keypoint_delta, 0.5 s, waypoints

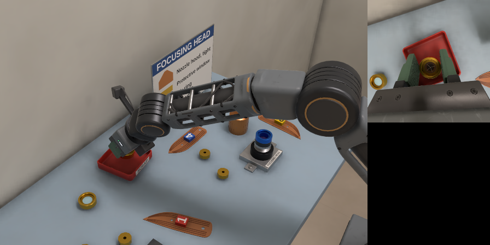R -142 693 749, -45 80 40, 67 1 74, 39. Camera 753, 0 64 77, 100 0 0

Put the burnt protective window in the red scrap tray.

R500527502491500490508501510
